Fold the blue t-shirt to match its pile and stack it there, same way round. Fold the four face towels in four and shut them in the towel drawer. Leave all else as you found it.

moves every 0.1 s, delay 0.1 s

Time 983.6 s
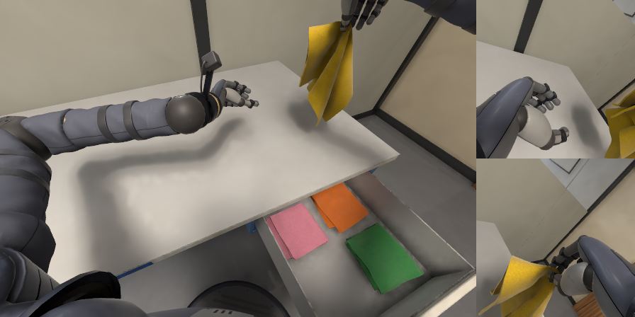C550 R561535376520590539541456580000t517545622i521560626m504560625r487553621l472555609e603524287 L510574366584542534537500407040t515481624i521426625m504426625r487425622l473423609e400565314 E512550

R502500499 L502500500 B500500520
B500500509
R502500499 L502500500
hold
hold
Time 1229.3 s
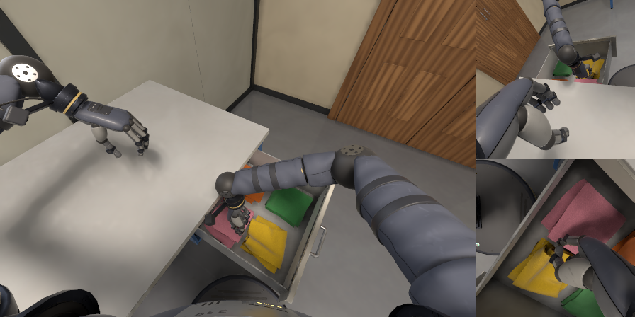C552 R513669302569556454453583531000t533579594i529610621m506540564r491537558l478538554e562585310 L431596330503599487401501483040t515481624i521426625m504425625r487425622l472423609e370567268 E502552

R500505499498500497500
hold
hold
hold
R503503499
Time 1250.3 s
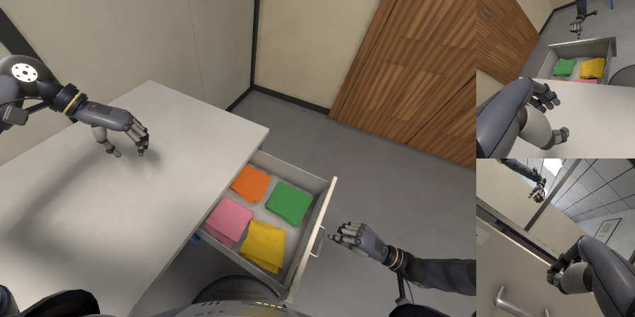C552 R577662296430557543452418530000t515541625i520550625m506543572r490540564l479539557e633580254 L431595330503599487401501483040t515481624i521426625m504425625r487425622l472423609e370567268 E502552

R489512507i499502500m500500499r499501500l500499500
Rt500503499m500500502r499500502l500499502
R498501501500501500500m500500503r500500503
R500500500m500500503l500500502
Rm500500502r500500502
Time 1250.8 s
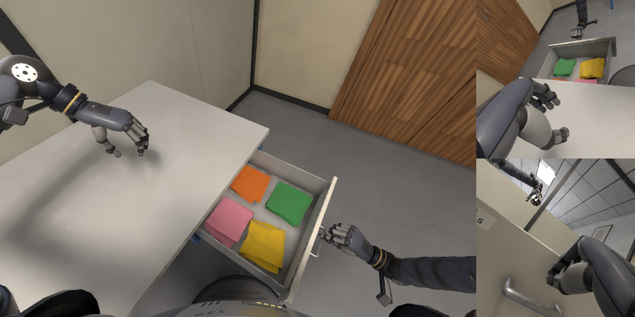C552 R573668299427550546457414526000t515539625i518550625m506543572r490540564l479539558e628590258 L431595330503599487401501483040t515481624i521426625m504425625r487425622l472423609e370567268 E502552

Rl500500501
hold
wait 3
R498500502
R496500503
R494500504
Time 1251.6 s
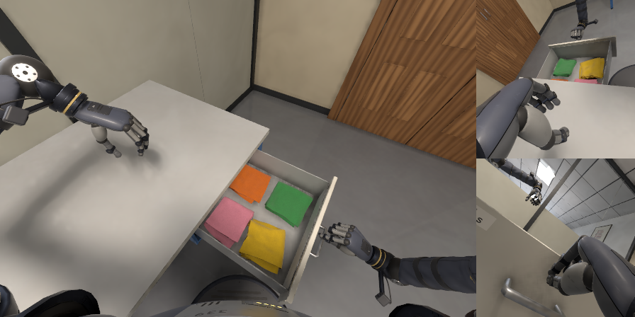C552 R573668299427550546457414527000t514539625i518550625m506543574r490540566l478539559e627590258 L431595330503599487401501483040t515481624i521426625m504425625r487425622l472423609e370567268 E502552

R494500504
R492500504
R491500505
R487500508
R484500510
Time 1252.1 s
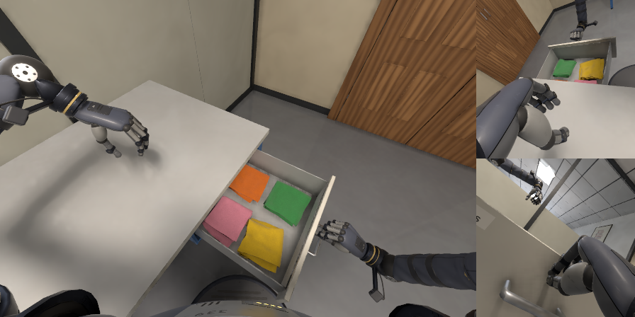C552 R569668301427550546457414527000t514538625i518549625m506543574r490540566l478539559e627591260 L431595330503599487401501483040t515481624i521426625m504425625r487425622l472423609e370567268 E502552

R481500512
R479500513
R477500514t500503499
R475500515i500503501e491505513
R473500516
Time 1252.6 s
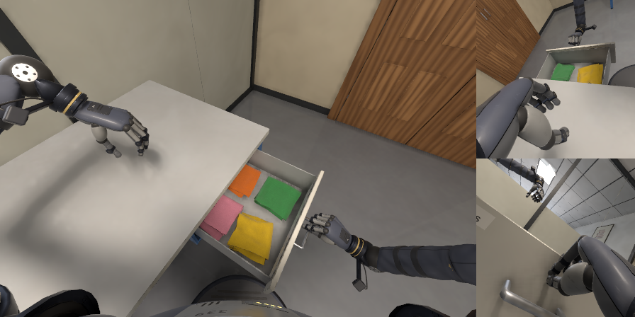C552 R559668308427550546457413527000t514538625i518549625m506543574r490540566l478539559e624592263 L431595330503599487401501483040t515481624i521426625m504425625r487425622l472423609e370567268 E502552

R472501517t500504499
R471500518t500506498i500500499r500500499
R472500518t500507498i500499499m500500498r500500498l501500498
R472500517t501505499i500501500m500500497r500500497
R472501517t501503499i500503501m500500499r500500499
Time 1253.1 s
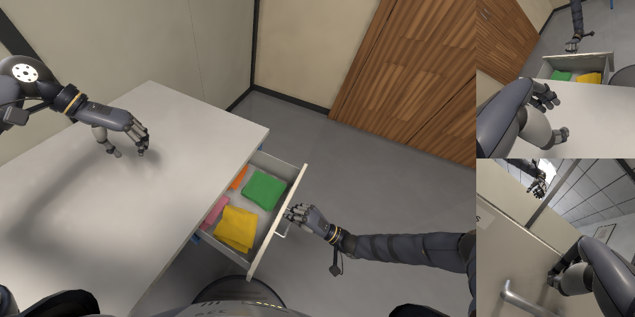C552 R544669317427550546457413527000t514539625i518549625m506543573r490540564l479539558e619596269 L431596330503599487401501483040t515481624i521426625m504425625r487425622l472423609e370567268 E502552

R472501517i500504501l500500501
R472500517m500500502r500500501e485506515
R472500517t501504498i500502500m500500501
R472500517
R472500517
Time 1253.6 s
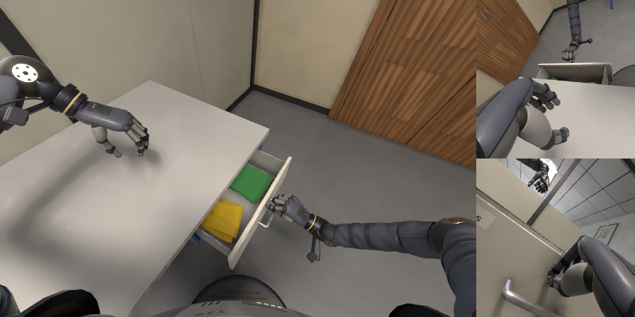C552 R529669326427550546457413527000t514538624i518548625m506543573r490540565l479539558e611600276 L431596330503599487401501483040t515481624i521426625m504425625r487425622l472423609e370567268 E502552

R472500517t501506498i500502500m500500499r500500499l500500499
R473500517m500500498r500501498l500501498
R475500516i500502500m500500497
R478501514i500502500m500500497r500501498l501501498
R480500513500500500500i500502500r500500498
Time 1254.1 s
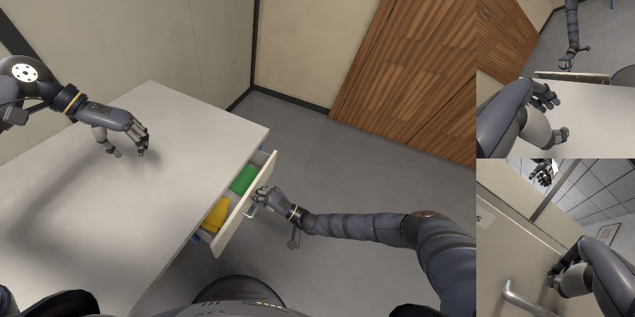C552 R515669335427550546457413526000t514538624i518548625m506543570r490541563l478540557e602604281 L431596330503599487401501483040t515481624i521426625m504425625r487425622l472423609e370567268 E502552

R482501511t500506498i500502500e485503510
R484500510m500500499r500500499l500500499
R487500508i500503500
R490500506i500503500
R492500505t501505498i500503500
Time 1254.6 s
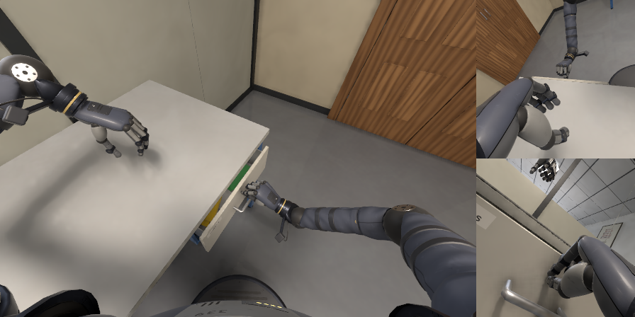C552 R507669340427550546457413526000t513538624i519548624m506543568r490541561l479540555e595606285 L431595330503599487401501483040t515481624i521426625m504425625r487425622l472423609e370567268 E502552

R493500504i500503500
Ri500503500
Ri500504500
Ri500504500
Ri500504500
R499501500i500504500
R497501501t500505498i500504500
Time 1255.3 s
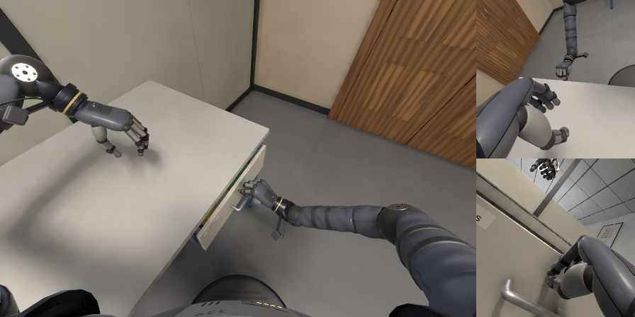C552 R505669341427550546457413526000t514537624i519548625m506543568r490541561l479540555e593606286 L431595330503599487401501483040t515481624i521426625m504425625r487425622l472423609e370567268 E502552

R495500503i500504500
R493500504i500504500
R492500505t500504499
R492500504
R493500504
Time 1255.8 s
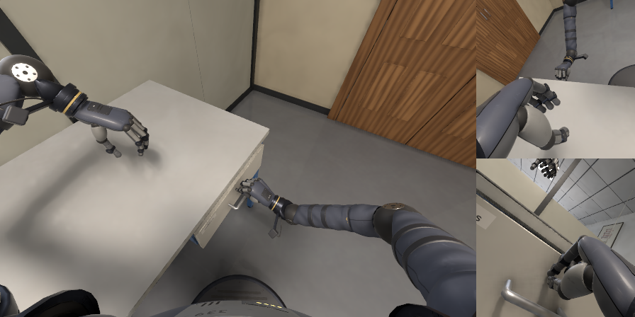C552 R502669343427550546457414527000t513537623i519548625m506543568r490541561l479540555e591607287 L431595330503599487401501483040t515481624i521426625m504425625r487425622l472423609e370567268 E502552

R495500503i500505500
R496500503
R496501503
R496501503
Ri500501501
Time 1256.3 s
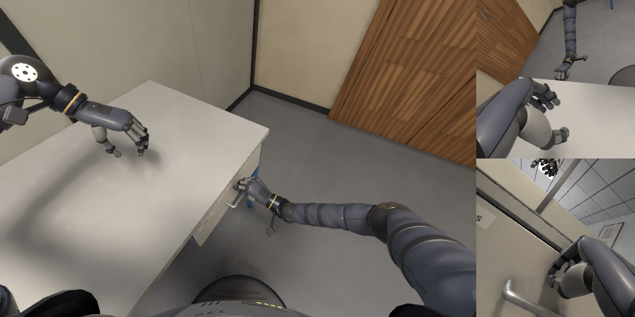C552 R500669345427550546457413526000t513540623i519551624m506543568r490541561l479540555e588608288 L431595330503599487401501483040t515481624i521426625m504425625r487425622l472423609e370567268 E502552

hold
hold
Rt501503499
hold
R498500501
R497500502
hold
R497501502
Rt501503499
Ri500503501
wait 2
R499501500
R502501498t500503499 Lt500501500i500499500m500499500r500499500l500499500
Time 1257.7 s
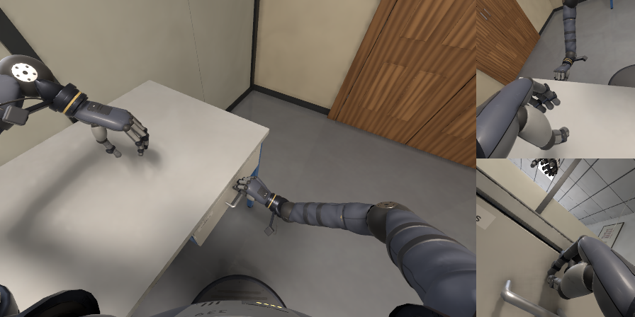C552 R499668345427550546457413526000t513539623i519549624m506543568r490541561l479540555e587608288 L431595330503599487401501483040t515481624i521426625m504425625r487425622l472423609e370567268 E502552

R506500496t501500500i500505502m500500501r500500501l500499501
R510499494500500499500t500494500i499509502m500500504r500500502l500500502 Lt500503500i500497500m500497500r500497500l500497500
R514499491499500499500t500491501i498510501m500500506r500499505l500500503 Lm500498500r500498500
R517498490499500499500t500491501i498509500 Lt500503500i500497500m500497500r500497500l500497500
R517498489499500499500t501495501i498505500r500500502l500500502e517491497
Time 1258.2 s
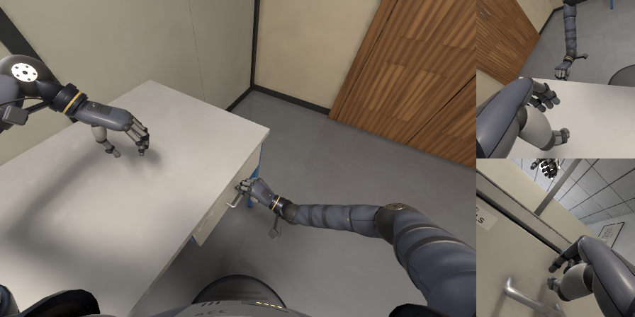C552 R503668342427551546457414527001t513535623i518559626m506543572r490540563l478540557e592607286 L431595330503599487401501483045t515483624i521423625m504423625r487423622l472420609e370567268 E502552

R517497490499500499500t501495501i498505500r500500501e516490497 Lt500503500i500497500m500497500r500497500l500497500
R516496490499500498500t501497501i499503500
R516496490t501496500i499505500l501499501 Lt500504500i500496500m500497500r500496500l500497500
R516495490499499498500t500497500i499504500
R516494491498499498500t500497500i499504500 Lt500504500i500497500m500497500r500497500l500497500
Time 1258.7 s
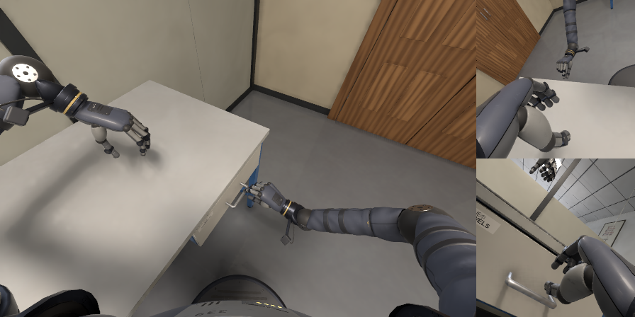C552 R512667336429554545454416529013t514527624i516566626m506543574r490540566l478540559e602602283 L431596330503599487401501483053t515487624i521419625m504419625r487419622l472416609e370567268 E502552

R516493491498500498500t500496500i499505500 Li500498500m500497500r500498500l500497500
R516492490498500497500i500504500 Lt500503500i500497500m500496500r500497500l500497500
R515491491498500497500t500494500i500506500 Lt500503500i500497500r500497500l500498500
R515491491498500497500t500497500i500503500 Lt500503500i500497500m500497500r500497500l500498499
R515491491498500497500t501493500i500506500 Lt500503500i500497500m500497500r500497500l500498499
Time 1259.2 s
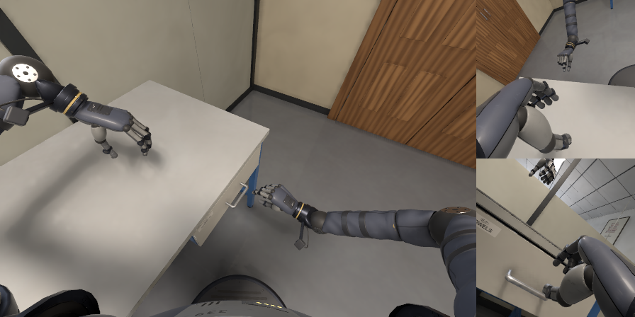C552 R521663331432559543450419531022t514522624i515574626m506543574r490540566l479539560e612596279 L431596330503599487401501483062t515492624i521415625m504414625r487414622l472411609e370567268 E502552

R514490491498500497500t501497500i500502499 Lt500503500i500497500m500497500r500497500l500497499
R514490491498499497500t500493500i500507499 Lt500504500i500497500m500497500r500497500l500495498
R514490492498499496500t500497500i500503500 Li500497500m500497500r500497500l500495498
R514489492498500496500t500492500i500507500e514482494 Lt500504500i500497500m500497500r500496500l500496498
R514488492498500497500t500496500i500503500 Li500497500m500497500l499495498
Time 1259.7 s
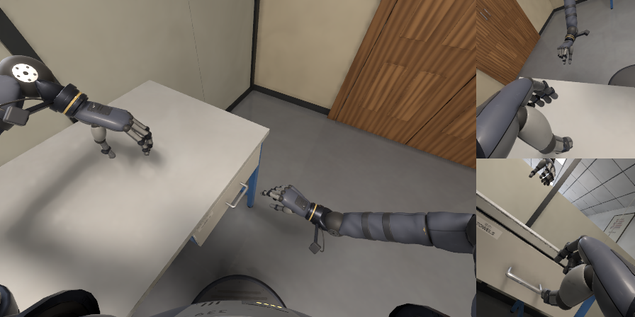C552 R529658326436565540445424534033t515514624i515581625m506543574r490540566l479539560e621588274 L431596330503599487401501483072t515497624i521410625m504410625r487409622l473410609e370567268 E502552

R514489492497500497500t500492500i500507500 Lt500504500i500496500m500496500r500496500l499494498
R513488492497500496500t500497500i500503500 Ll499494498
R513487492498500496500t500492500i500507500 Lt500504500i500496500m500496500r500496500l499494497
R513487493498500497500t500496500i500503500 Lt500503500i500497500m500497500l500496498
R512487493498499497500t500492500i500507500 Lt500504500i500496500m500496500r500496500l500496498
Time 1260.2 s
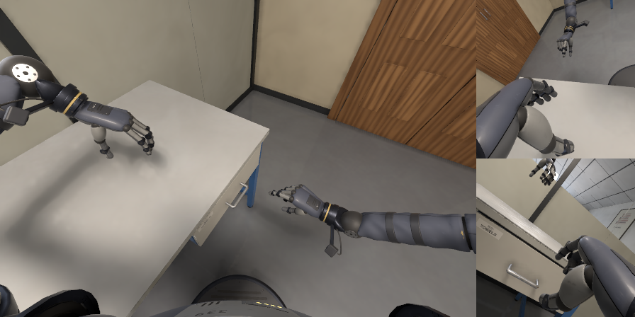C552 R537652322441571537440430538045t515506624i515589626m506543574r490540566l479539560e629578269 L431596330503599487401501483082t515502624i521405625m504405625r487404622l472404607e370567268 E502552

R511487493497499496500t500496500i500504500 Lt500503500i500497500m500496500
R511486494497500496500t500492500i500507500 Lt500504500i500496500m500496500r501496500l499495497
R512485494497500496500t500496500 Lm500497500r501497500l499495498
R512485493498500496500t500493499i500506499 Lt501504499i500497499m500496500r500496500l499495497
R511485494498500496500 Lt501503499i500498499m500496500r500496500l500495497
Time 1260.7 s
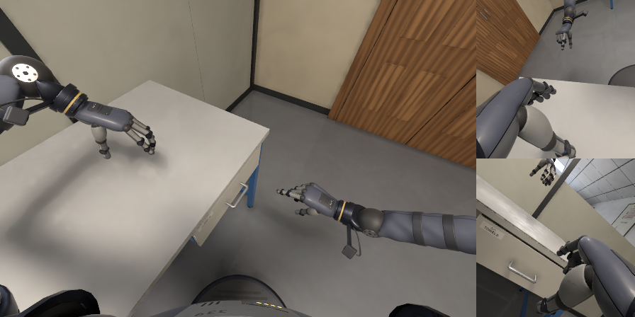C552 R544644318446577534434436541061t515495624i515599626m506543574r490540566l479539560e634569261 L431596330503599487401501483095t514508624i521398625m504399625r488398622l472401605e370567268 E502552

R509487495498500496500t500495499i500505499 Lt500503499i500497499
R507490496498500497500t500498500i500502500 Lt500502500l501500500
R505492497498500498500t500497499i500503499 Lt500502500m500498500r500499500l500500501
R503494498
R502497499 Lm500499500l499499499
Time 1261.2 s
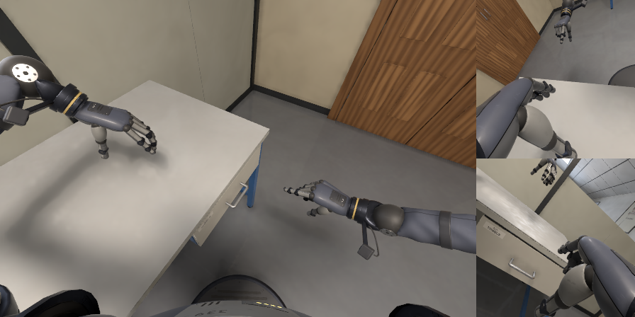C552 R549638315451582531431442543069t515489623i515604624m506543574r490540566l479539560e638562254 L431596330503599487401501483096t515512623i521394624m504395625r488394622l473397603e370567268 E502552

Rt500499500
R500500500
hold
hold
hold
